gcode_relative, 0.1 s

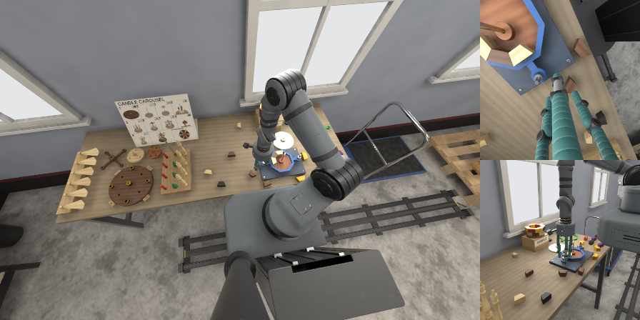R 384 -16 99, -1 -1 -100, -98 -20 1, 50. Base. Camera 4 159 938, 46 -7 -89, -16 -99 0

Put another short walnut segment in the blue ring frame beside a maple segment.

G91 G1 X-3.0 Y9.5 Z-12.4 A0.4 B0.2 C-2.2 S49.7
